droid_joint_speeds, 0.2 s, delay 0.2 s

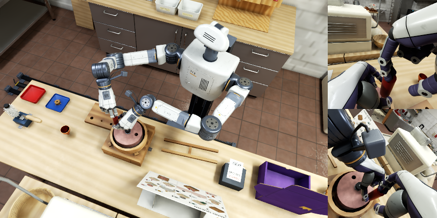R joints 80 50 -43 92 90 -92 -9, 569 -260 1158, 0 1 -100, 68 73 1, 30, tips 15 25 125, 23 70 126, 6 69 125, -10 40 66, -22 39 59. L joints 95 -2 -88 82 49 -64 122, 589 -238 1088, 13 -66 -74, -97 -22 3, 24, tips 15 -20 125, 15 -74 125, 7 -44 74, -10 -40 66, -21 -39 60. Torso joints 677. Base. Camera 937 243 2134, -46 -26 -85, -55 83 4

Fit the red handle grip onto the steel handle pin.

[0.00, 0.00, 0.00, 0.00, 0.00, 0.00, 0.00, 0.68, 0.000, 0.000, 0.000, 0.000, 0.000, 0.000, 0.000, 0.000, 0.000, 0.000, 0.000, 0.000, 0.000, 0.000, 0.000, 0.00, -0.02, 0.00, -0.02, 0.00, 0.00, -0.01, 0.84, 0.000, -0.014, 0.000, 0.000, 0.013, 0.000, 0.000, 0.000, 0.000, 0.000, 0.000, 0.000, 0.000, 0.000, 0.000, 0.000, 0.000, 0.000, 0.00]
